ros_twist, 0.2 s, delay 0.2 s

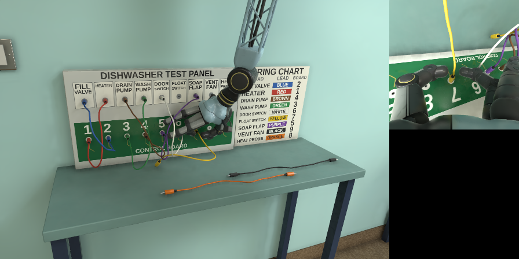R 798 10 94, 54 16 -82, 19 93 31, 22, tips 0 -24 157, 30 121 160, 0 21 160, -30 123 158. Camera 117 626 450, 70 -62 -34, -65 -76 3

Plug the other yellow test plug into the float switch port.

twist: {linear: {x: -0.006, y: 0.002, z: -0.031}, angular: {x: 0.30, y: 0.03, z: 0.07}}
gripper: {position: 0.013}
thumb: {thumb_x: 0.000, thumb_y: 0.012, thumb_z: 0.000}
index: {index_x: 0.000, index_y: 0.000, index_z: 0.000}
middle: {middle_x: 0.000, middle_y: -0.014, middle_z: 0.000}
ring: {ring_x: 0.000, ring_y: 0.000, ring_z: 0.000}
